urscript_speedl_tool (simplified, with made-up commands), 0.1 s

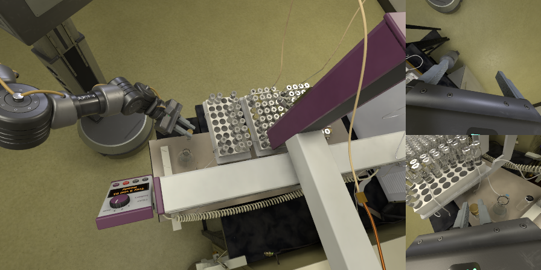R 41 712 293, 79 56 -26, -31 0 -95, 21. L 225 482 898, 0 100 0, 54 0 84, 110. Camera 1769, 11 92 36, 99 -12 0

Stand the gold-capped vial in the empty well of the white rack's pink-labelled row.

right: speedl(in_tool([0.195, -0.001, -0.134, 0.33, 0.00, -0.22]), a=5)
right: rq_move(255)
left: speedl(in_tool([0.000, 0.000, 0.000, 0.00, 0.00, 0.00]), a=5)
left: rq_move(0)
